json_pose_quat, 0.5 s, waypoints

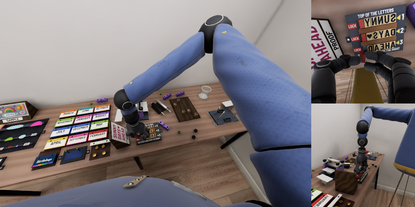R 411 175 85, 2 -4 -100, 16 -99 5, 8, tips 0 -17 159, 15 13 160, -15 13 160. Base. Camera 135 13 754, 66 12 -74, 18 -98 0
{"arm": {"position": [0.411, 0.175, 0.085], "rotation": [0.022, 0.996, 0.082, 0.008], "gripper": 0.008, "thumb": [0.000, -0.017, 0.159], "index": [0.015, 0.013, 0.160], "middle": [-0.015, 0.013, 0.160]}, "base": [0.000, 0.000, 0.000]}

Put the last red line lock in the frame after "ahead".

{"arm": {"position": [0.422, 0.170, 0.063], "rotation": [0.025, 0.980, 0.197, 0.006], "gripper": 0.000, "thumb": [0.000, -0.013, 0.156], "index": [0.015, 0.009, 0.158], "middle": [-0.015, 0.011, 0.159]}}
